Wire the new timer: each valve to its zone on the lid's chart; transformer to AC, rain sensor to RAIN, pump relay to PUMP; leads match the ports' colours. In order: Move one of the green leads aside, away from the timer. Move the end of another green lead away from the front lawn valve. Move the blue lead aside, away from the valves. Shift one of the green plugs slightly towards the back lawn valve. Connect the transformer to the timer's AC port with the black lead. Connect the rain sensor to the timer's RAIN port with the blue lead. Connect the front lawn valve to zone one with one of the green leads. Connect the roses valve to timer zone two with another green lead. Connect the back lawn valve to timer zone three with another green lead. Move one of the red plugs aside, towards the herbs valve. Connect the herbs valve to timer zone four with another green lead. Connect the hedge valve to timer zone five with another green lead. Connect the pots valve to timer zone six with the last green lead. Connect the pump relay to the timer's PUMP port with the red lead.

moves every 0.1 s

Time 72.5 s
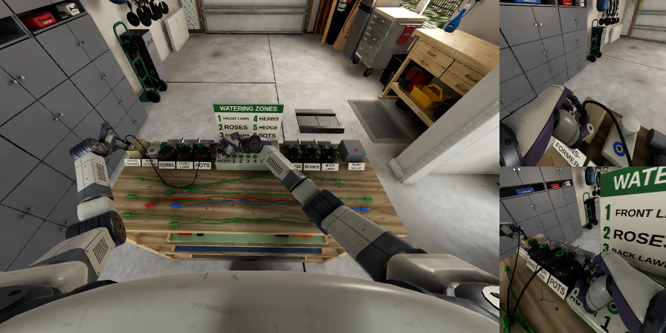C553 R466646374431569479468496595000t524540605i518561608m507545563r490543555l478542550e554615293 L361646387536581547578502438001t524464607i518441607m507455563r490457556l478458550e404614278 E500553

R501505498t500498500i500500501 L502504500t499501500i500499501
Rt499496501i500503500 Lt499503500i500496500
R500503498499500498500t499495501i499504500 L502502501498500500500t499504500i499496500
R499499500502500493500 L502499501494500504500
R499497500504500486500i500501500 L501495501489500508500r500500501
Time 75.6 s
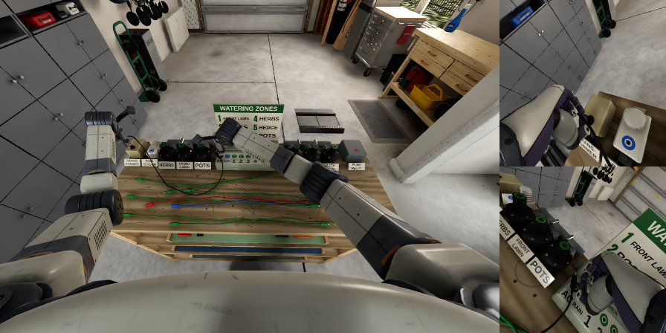C554 R468642373490599497467499594000t518540604i520553606m506543572r490540565l479539558e551598305 L361641386507599508578500437000t518463605i519445607m506457573r490460565l479460558e405604289 E500553

R501508500 L500507500t500500502
R500511500 L499510500
R499512500e501499501 L499512501
R500511500e502496503 L500515500i500501500
R500510502e502496503 L501517500
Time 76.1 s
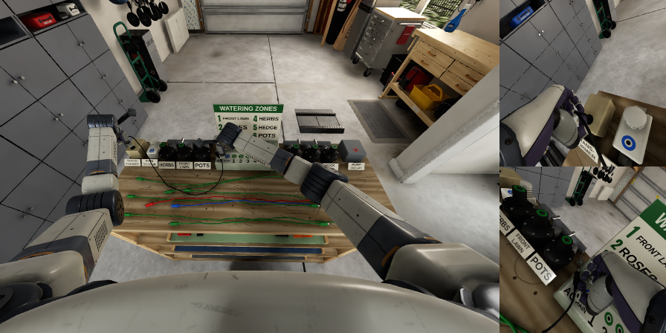C553 R468646374490599497467499594000t518537607i519557608m506543574r490540566l479539559e550599306 L361643387506599509578501437000t518462605i519443607m506457574r490459566l479460559e404604290 E500553

R499508502 L500518500t500499500i500502499
R498505503 L499517500499500499500t501495498i501506497m500500498r500500497l500500498
Lt501490495i501510495m500500497
Lt502484492i503515492m500500497r500500497l501500497
Lt502482491i503516491m500500497r500500497
